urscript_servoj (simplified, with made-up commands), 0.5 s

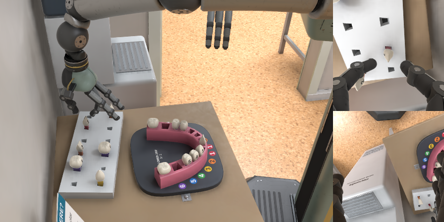R joints 118 12 -99 129 -70 19 118, 336 -1 271, 0 0 -100, 0 100 0, 126, tips 0 -75 145, 23 74 147, 0 74 147, -23 74 147. L joints 92 10 -127 45 -63 27 -53, 691 192 94, 0 -1 -100, 100 -8 0, 33, tips 0 26 145, 23 -103 129, 0 -25 147, -23 -103 129. Torso joints 785. Camera 364 1017 790, 9 -77 -63, -99 -12 2
right: servoj([2.0635, 0.2037, -1.7295, 2.2428, -1.2224, 0.3397, 2.0603])
right: rq_move(0)
right: set_thumb([0.000, -0.075, 0.145])
right: set_index([0.023, 0.074, 0.147])
right: set_middle([0.000, 0.074, 0.147])
right: set_ring([-0.023, 0.074, 0.147])
left: servoj([1.6142, 0.1686, -2.2177, 0.7889, -1.1047, 0.4680, -0.9286])
left: rq_move(188)
left: set_thumb([0.000, 0.026, 0.145])
left: set_index([0.023, -0.103, 0.129])
left: set_middle([0.000, -0.025, 0.147])
left: set_ring([-0.023, -0.103, 0.129])
set_torso([0.785])

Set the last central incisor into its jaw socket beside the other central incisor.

left: servoj([1.5557, 0.1395, -2.2252, 0.7137, -1.0877, 0.4642, -0.8866])
left: rq_move(189)
